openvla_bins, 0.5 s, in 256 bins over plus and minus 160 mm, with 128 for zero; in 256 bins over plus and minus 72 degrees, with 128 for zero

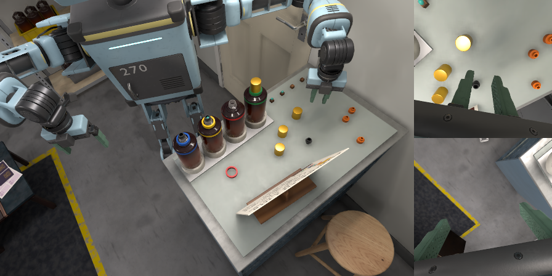R -367 26 777, 14 51 85, 98 -18 -5, 110. L 392 -137 899, 13 51 85, 96 15 -23, 29. Base. Camera 910, -14 -51 -85

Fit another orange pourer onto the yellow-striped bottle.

128 128 128 128 128 128 255 216 126 162 128 128 127 67 128 128 128
